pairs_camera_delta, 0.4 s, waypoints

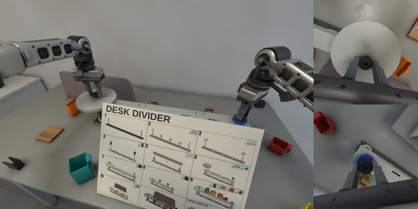R 324 36 504, 0 79 61, -83 35 -44, 33. L -281 -50 612, 0 79 62, -100 -4 6, 33. Base. Head 14 38. Camera 1251, 0 -79 -61

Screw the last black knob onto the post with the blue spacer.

R: position x=-1 y=+1 z=+3 rotation rx=+0.1 ry=+0.2 rz=+0.2 grip=+11 | L: position x=+0 y=+0 z=+3 rotation rx=+0.1 ry=-0.2 rz=+0.4 grip=+11 | base forward=+0 left=+0 turn_left=+0.0
